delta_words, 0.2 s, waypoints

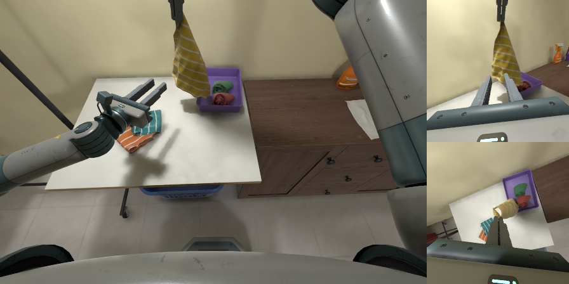R -100 236 581, -12 97 23, 88 21 -42, 2. L -181 403 490, 41 12 91, 91 0 -41, 36. Base. Head 0 56. Camera 1444, 0 83 56, 100 0 0

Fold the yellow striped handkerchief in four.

R right 2 near 2 ccw 7 tipright 2 close 2 L right 0 tipaway 0 B500500500 E501499
